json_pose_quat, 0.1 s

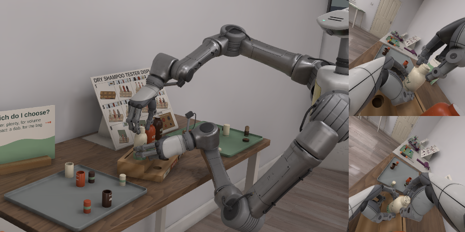R 679 64 1001, 0 -1 -100, 46 89 0, 36, tips 14 25 134, 26 77 135, 7 76 135, -11 43 71. L 673 69 926, 91 -17 -37, -18 -98 0, 36, tips 14 -24 134, 25 -77 135, 7 -77 135, -11 -46 60. Base. Camera 213 1503 1497, 23 -93 -28, -96 -26 7
{"right": {"position": [0.679, 0.064, 1.001], "rotation": [0.002, 0.238, 0.971, -0.003], "gripper": 0.036, "thumb": [0.014, 0.025, 0.134], "index": [0.026, 0.077, 0.135], "middle": [0.007, 0.076, 0.135], "ring": [-0.011, 0.043, 0.071]}, "left": {"position": [0.673, 0.069, 0.926], "rotation": [0.053, 0.825, -0.075, 0.557], "gripper": 0.036, "thumb": [0.014, -0.024, 0.134], "index": [0.025, -0.077, 0.135], "middle": [0.007, -0.077, 0.135], "ring": [-0.011, -0.046, 0.060]}, "base": [0.000, 0.000, 0.000]}

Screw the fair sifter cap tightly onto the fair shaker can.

{"right": {"position": [0.680, 0.064, 1.001], "rotation": [-0.001, 0.065, 0.998, 0.001], "index": [0.025, 0.078, 0.135]}, "left": {"position": [0.674, 0.069, 0.926], "rotation": [0.053, 0.825, -0.075, 0.558], "gripper": 0.021, "thumb": [0.014, -0.059, 0.122], "index": [0.023, -0.058, 0.130], "middle": [0.006, -0.060, 0.129]}}
